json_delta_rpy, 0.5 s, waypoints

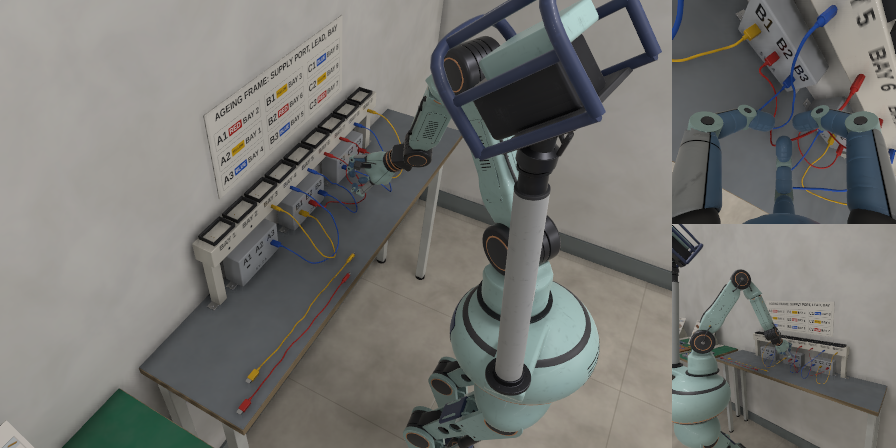R 475 -200 147, 71 0 -71, 27 -92 27, 22, tips 0 -19 133, 16 9 133, -16 9 133. Base. Camera -101 924 1178, 36 -63 -69, -87 -49 0

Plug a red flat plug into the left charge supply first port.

{"arm": {"position": {"x": -40.5, "y": 96.7, "z": 22.3}, "rotation": {"roll": -0.8, "pitch": 2.5, "yaw": 16.2}, "grip": 0.16, "thumb": {"thumb_x": 0.0, "thumb_y": 0.1, "thumb_z": 0.0}, "index": {"index_x": 0.2, "index_y": 0.1, "index_z": 0.1}, "middle": {"middle_x": 0.1, "middle_y": -0.1, "middle_z": 0.0}}}
